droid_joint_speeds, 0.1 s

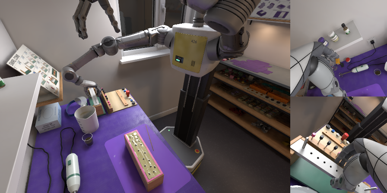R joints 73 48 -107 32 -53 103 4, 626 -427 107, 0 2 -100, -97 23 1, 40, tips 14 22 134, 25 79 135, 7 79 136, -11 78 131. L joints 111 38 -62 88 79 -98 72, 675 -6 606, 0 0 -100, -100 0 0, 104, tips 9 10 133, 25 -112 135, 6 -113 135, -11 -113 131. Torso joints 880. Base. Camera 893 461 687, -54 -61 -58, -74 67 -1

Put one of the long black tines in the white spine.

[0.15, 0.17, 0.04, 0.25, -0.03, 0.07, 0.13, 0.61, 0.000, 0.000, 0.000, 0.000, 0.000, 0.000, 0.000, 0.000, 0.000, 0.000, 0.000, 0.000, 0.00, 0.00, 0.00, 0.00, 0.00, 0.00, 0.00, 0.00, 0.000, 0.000, 0.000, 0.000, 0.000, 0.000, 0.000, 0.000, 0.000, 0.000, 0.000, 0.000, -0.001, 0.000, 0.000, 0.00]
